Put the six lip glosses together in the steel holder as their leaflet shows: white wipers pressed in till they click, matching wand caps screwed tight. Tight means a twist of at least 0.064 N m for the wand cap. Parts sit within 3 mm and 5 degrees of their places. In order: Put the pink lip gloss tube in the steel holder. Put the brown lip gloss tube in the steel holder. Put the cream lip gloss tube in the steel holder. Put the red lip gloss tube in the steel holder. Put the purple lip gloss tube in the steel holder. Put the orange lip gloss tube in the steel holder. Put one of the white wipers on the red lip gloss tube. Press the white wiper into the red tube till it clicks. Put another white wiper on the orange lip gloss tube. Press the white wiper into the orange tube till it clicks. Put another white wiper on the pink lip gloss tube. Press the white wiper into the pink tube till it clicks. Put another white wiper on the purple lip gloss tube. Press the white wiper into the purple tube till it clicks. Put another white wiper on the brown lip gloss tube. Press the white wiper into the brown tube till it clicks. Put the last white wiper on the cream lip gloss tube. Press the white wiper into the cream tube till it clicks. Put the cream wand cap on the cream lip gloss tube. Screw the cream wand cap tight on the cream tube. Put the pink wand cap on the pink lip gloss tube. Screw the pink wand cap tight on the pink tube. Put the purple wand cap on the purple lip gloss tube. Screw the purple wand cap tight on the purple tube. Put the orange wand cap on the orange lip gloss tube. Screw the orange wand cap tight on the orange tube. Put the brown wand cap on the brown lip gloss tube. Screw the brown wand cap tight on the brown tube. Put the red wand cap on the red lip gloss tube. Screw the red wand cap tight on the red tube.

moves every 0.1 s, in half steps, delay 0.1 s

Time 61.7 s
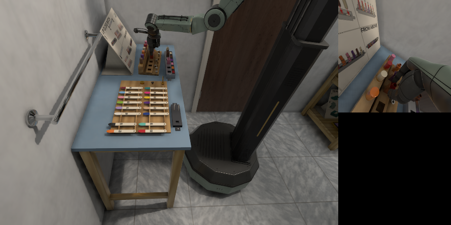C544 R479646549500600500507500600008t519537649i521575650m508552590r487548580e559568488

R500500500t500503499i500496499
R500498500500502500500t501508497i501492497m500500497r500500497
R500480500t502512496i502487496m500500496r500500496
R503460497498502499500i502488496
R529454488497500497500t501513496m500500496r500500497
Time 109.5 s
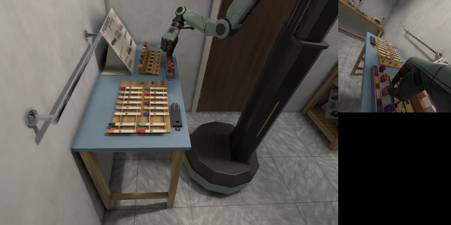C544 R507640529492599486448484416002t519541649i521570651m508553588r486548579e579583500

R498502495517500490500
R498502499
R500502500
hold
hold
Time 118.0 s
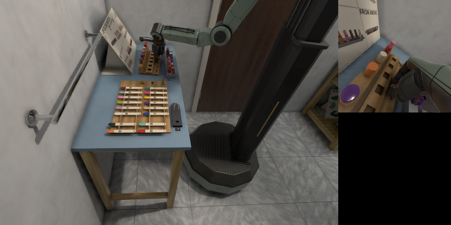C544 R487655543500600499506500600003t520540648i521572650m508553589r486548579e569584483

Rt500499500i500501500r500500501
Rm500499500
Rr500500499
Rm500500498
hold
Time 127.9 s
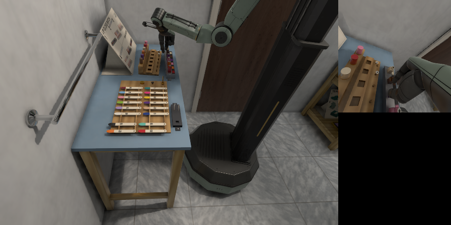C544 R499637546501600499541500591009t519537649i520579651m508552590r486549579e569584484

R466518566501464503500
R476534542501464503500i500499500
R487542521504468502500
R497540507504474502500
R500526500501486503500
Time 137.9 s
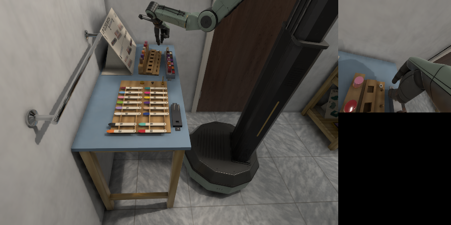C544 R491638573500600499548501588008t519537649i521576650m508553589r486548579e553573501

R496552509
R499540502501496503500
R501524498
hold
hold
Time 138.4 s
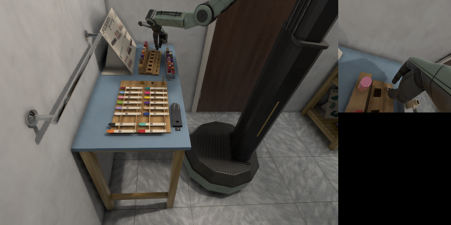C544 R489649577500600499544501590008t519537649i521576650m508553589r486548579e550569504

R500514500
R500526500
R500526500
R500520500
hold
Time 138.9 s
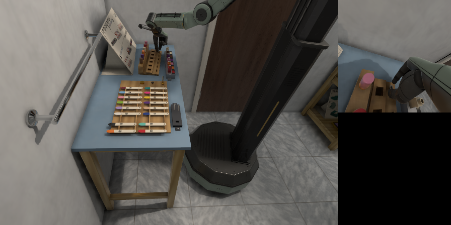C544 R489654577500600500544501590008t519537649i521576650m508553589r486548579e548568505

R501504498
hold
R500500500
Rt500501500i500498500
Rt500502500i500497500
Rt500501500i500498500m500500499
Ri500498500m500499500
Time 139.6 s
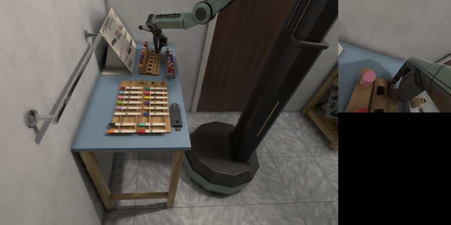C544 R489655577500600500544501590006t520538649i521574650m508553589r486548579e548567505

hold
Rt500501500i500498500
hold
Ri500498500m500501500
Rt500501500m500501499r500500499
Rm500501500r500500501
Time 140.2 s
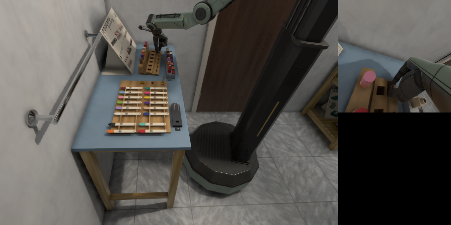C544 R489655577500600500544501590003t520539649i521571651m508552589r486548579e548567505

Ri501498499r500500499
Rt500502499m500500499
hold
Rt500502500i500499500r500500499
hold
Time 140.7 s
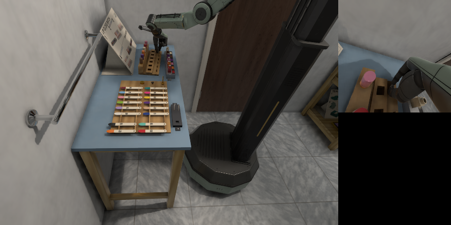C544 R489655577500600500544501590003t520540648i522570650m508553588r486548578e548567505

R500496500
R500480500
R500460500501500498500
R501438498
R504426495503502499500
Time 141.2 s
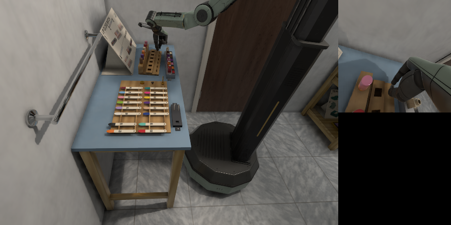C544 R489649577500600500544500590002t520540649i522570650m508553588r486548578e550569504

R524438480511504494500
R542456461521506487500
R554478449526508485500
R555496447528508484500
R543510459528508484500
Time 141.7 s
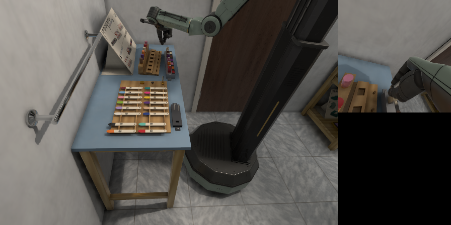C544 R499636569509598516548482586002t520540649i522570650m508553588r486548578e559578494

R526516474524506484500
R512514488513504490500
hold
hold
hold
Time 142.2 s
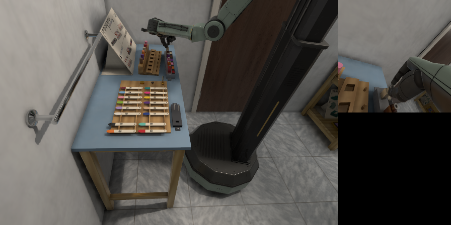C544 R504638565517594529549466580002t520540649i522570650m508553588r486548578e562580488

R502504501
R500508500r500500501
R499506497t500501500
R497502497
R500502500494500504500
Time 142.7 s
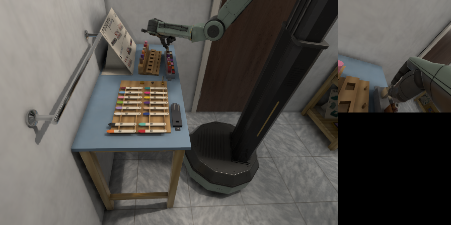C544 R505639564518594529549466580003t520540649i522570650m508553588r486548579e561580488

R503500503485500509500
R508500508478500512500
R506500511472500516500
R506502511468500519500
R507504509471500518500
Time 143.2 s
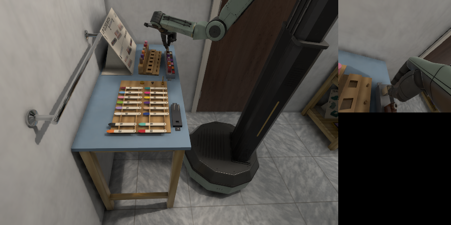C544 R505640565507599510552488585003t519540649i522570650m508553588r486548579e564581490

R504502506483500510500
R501502503
hold
hold
hold
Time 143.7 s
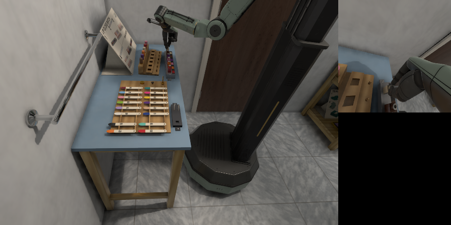C544 R505641566500600500552500585002t520540649i522570650m508553588r486548579e567581493

hold
Rt500499500i500500501
Ri500501500
Rt500499500
Rt500499500i500502499
Rt500498500i500503500
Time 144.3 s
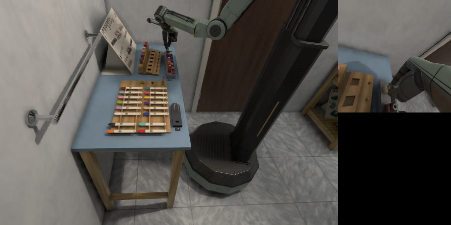C544 R505641566500600500552500585004t519539649i522570650m508553588r486548579e567581493

Rt500497500i499504500m500500501
Rr500500501
Rt500499500i499502500
Rm500500501
R500494500
R501482498
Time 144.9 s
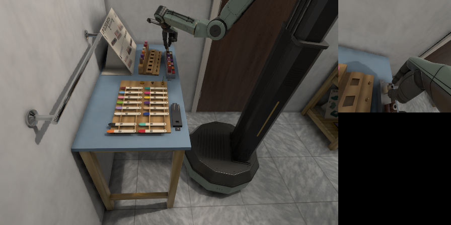C544 R505640566500600500552500585008t519536649i521575650m508553589r486548580e567581493

R497478492
R489482485
R489490485
R495496491
hold
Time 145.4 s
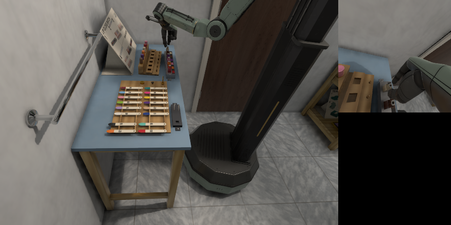C544 R504636563500600500552500585008t519536649i521575650m508553590r486548580e566581492

R500500500
hold
R497502497
R494508489
R494510489
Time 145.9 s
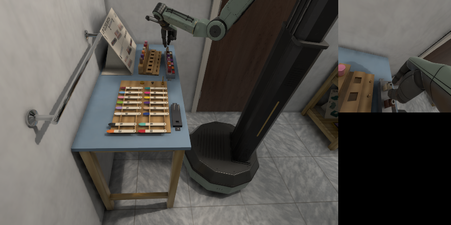C544 R503637562500600500552500585008t519536649i521575650m508553590r486548580e566581492

R498510495
R498510499
R500514500
R500516500
R501522498
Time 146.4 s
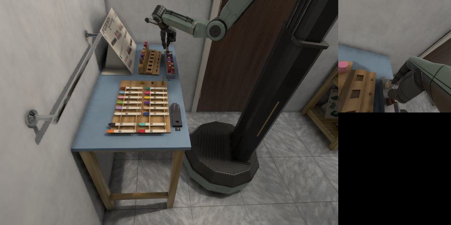C544 R503639562500600500552500585008t519536649i521574650m508553590r486548580e565581492

R499526497i499503501
R499526497
R502528496i499504501
Ri499505501
hold
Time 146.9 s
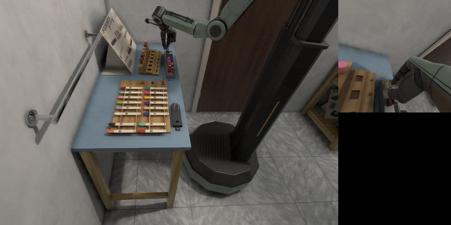C544 R503639562501600502552498585007t519536649i521573649m508553590r486548580e565581492

Ri499506502
hold
R499516497t500497499i498511502
R499496497t500496499i498513502
R489474495497490501500i498513502
R470454490497474501500
R448458480499456502500i500498499
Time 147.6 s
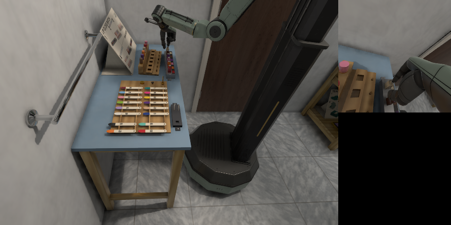C544 R502637561501600501549499587017t519533648i519585651m508553590r486548580e566582491

R429484477500442500500i501494499
R419502475500434500500i501494499
R415506475499432502500
R417506476499434502500
R419504475501434503500
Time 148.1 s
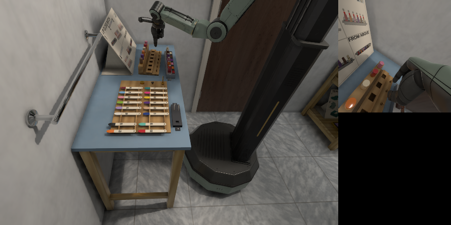C544 R483633555501600500497500600015t519532648i520580650m508553590r486548580e565582488

R431504478501442503500
R450504484499458502500
R469502491498474504500
R486500496
hold
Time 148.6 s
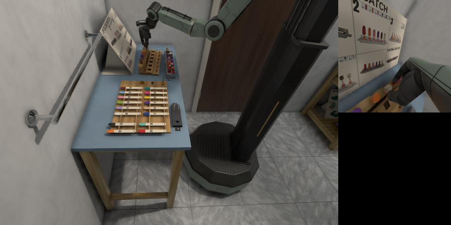C544 R466633550501600500453500588015t519532648i520580650m508553590r486548580e562580489

hold
hold
R499516502
R499528502
R500528500
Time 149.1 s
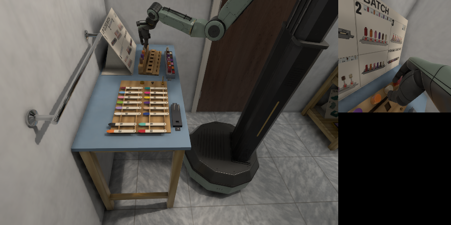C544 R466635550500600500452500588015t519532648i520580650m508553590r486548580e563580489

R500522500
hold
R500502500
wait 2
R501502498t500502501i500496500
R500504500t500503501i500494500
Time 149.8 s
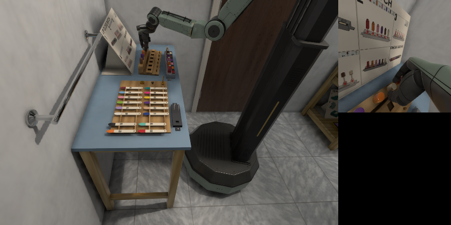C544 R466640550500600500452500588015t519532648i520580650m508553590r486548580e563580489

R500502500501498498500t500504500
R500500500500496500500t500505500i501494500
R500500500500498500500t500506500i501494500
R502498501i501494500
R500486500500488500500t501504498i501495498
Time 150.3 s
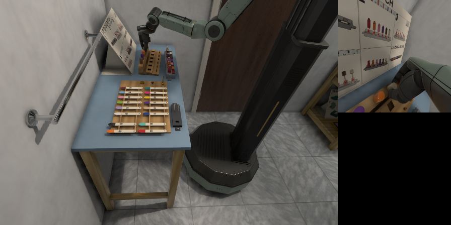C544 R466640550500600500451500587007t519537649i521573651m508553590r486548580e563581490

R500472500500472500500t501509497i501491496m500500496r500500497
R500460500500460500500t502513495i502487495r500500496
R502454501500454500500t502513496i502488496m500500496
R502450501500450500500m500500496r500500497
R504452502500448500500m500500496r500500497
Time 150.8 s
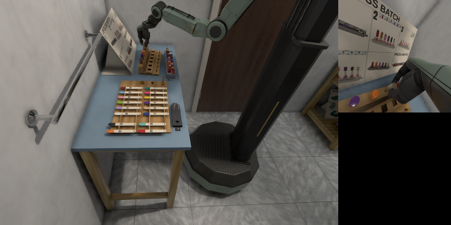C544 R466632550500600501429500570005t519538648i521571650m508553586r486549576e566582491

R508458506497448501500m500500496r500500497
R518466510497448501500m500500496r500501497
R530474512498448499500r500501497
R541484517498446499500m500500497r500501497
R550492521498446499500m500500497r500501497
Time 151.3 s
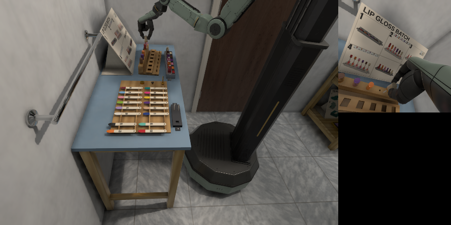C544 R470621551500600501404500527005t519538648i522571650m508553580r486549571e568581497

R557498524498444499500
R563500526498442499500
R566500528498440499500m500501499r500502498
R568502529499438497500
R570500529497436497500
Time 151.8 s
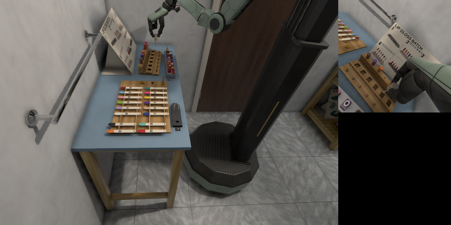C544 R486620558499600501404499472005t519538648i522571650m508554577r486551568e570578508

R572500530497434497500
R568502529499436497500
R548508520499444497500
R528510512499456497500
R511506505497476497500
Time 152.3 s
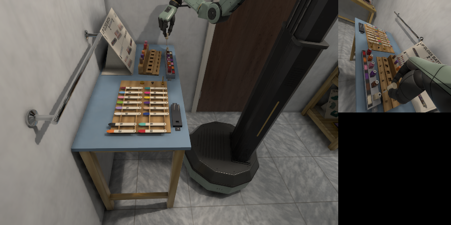C544 R503621565498600501437500423006t519538648i522571650m508554576r486552567e568570521

R504502500499492497500
hold
hold
R500510500501498498500
R500520500501492498500
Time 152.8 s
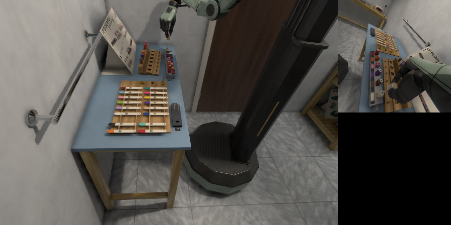C544 R505622566499600500446500416006t519538648i522571650m508554576r486552567e567568524

R498526499499484497500
R500532500498478499500
R500542500500472500500
R500542500500466500500
R500536500500466500500i501493498
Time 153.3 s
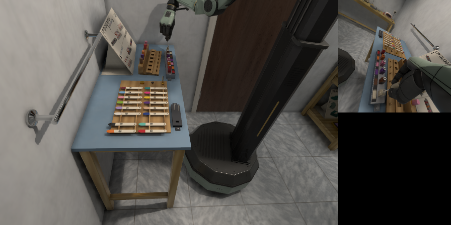C544 R505629566500600500461500408000t520543647i522566648m508554576r486552567e562563527

R500526500502474501500
R501516498502498501500t499492503i498508503m500498514r500496513
R501508498500524500500t499495503i499505503
R502506501500536500500t499498502i499502502
R502508501501538498500t499504501i500497501
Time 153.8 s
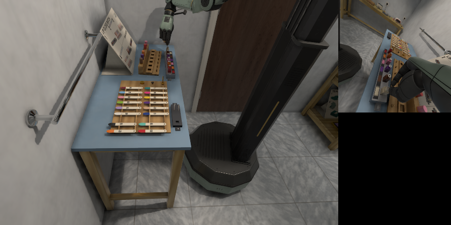C544 R504635566500600500470500405000t520542648i522568650m508552586r487548576e559560530

R503510499501526498500t500505500i501495500
Rt500505500i501495500
R503510499498502499500t500505500
Rt500504499i500495499m499500500r500500501
Rt501508497i501492497m500500497r500501498
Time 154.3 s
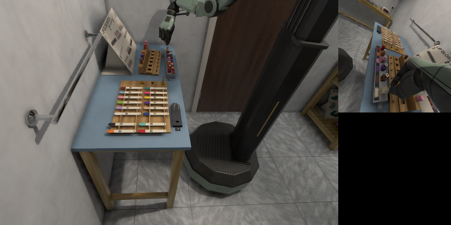C544 R504635566499600501453500412000t519547649i523563651m508552589r486548578e564565526

R500500500500500500500t500504499i500497499
Rt501505499i501496499m500500497r500500497
R500502500m500500497r500500498
Rr500500498
Rt500504499m500501498
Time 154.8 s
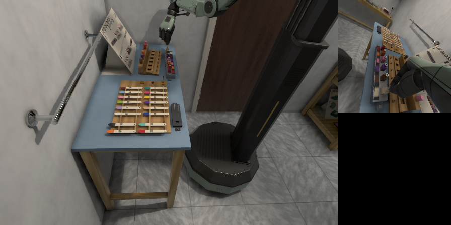C544 R504635566499600501453500412000t519548649i523563651m508552585r486549575e564565526

Rt500503499i500497499m500501500
Rm500500501r500500501
Rt500502499i500499500m500500502r500500502
Rm500500502
Ri501499500m500500502r500500502
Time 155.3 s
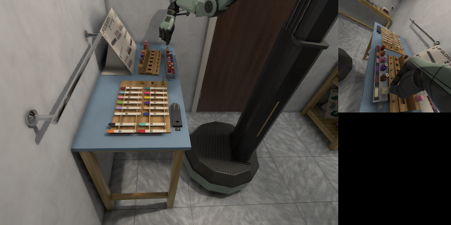C544 R504635566499600500453500412000t519547649i522562650m508553584r486549575e564565526

Rt501504499i501496499m500499500r501500500
Rm500500498r500500499
Rr500500498
R505500498t500498499i499503500m500500501r499500500
R509498495499500497500t500490500i498514501m500500504r500500502
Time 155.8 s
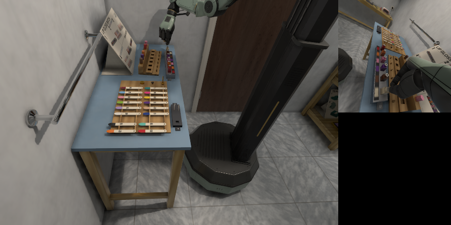C544 R504635566499600500453500412000t519547649i523563651m508553584r487549575e564565526

R512494492t500485500i497519501m500499504r500498504
R511488494t500487500i498516499m500500504r501499504
R506472496i499508499r500500503
R503460499
R500456500
